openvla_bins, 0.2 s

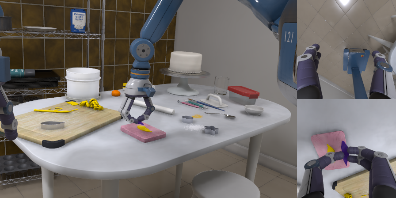R -39 76 984, -8 97 23, -82 7 -57, 6, tips 0 -14 130, 12 10 130, -12 9 131. L -229 72 421, -6 97 25, 8 -25 97, 126, tips 0 75 145, 12 -74 147, -12 -74 147. Camera 1131, 6 -97 -25

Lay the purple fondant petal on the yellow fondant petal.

138 129 148 128 129 126 10 128 128 128 128 128 128 128 128 128 128 128 128 128 128 128 255 128 128 128 128 128 128 128 128 128
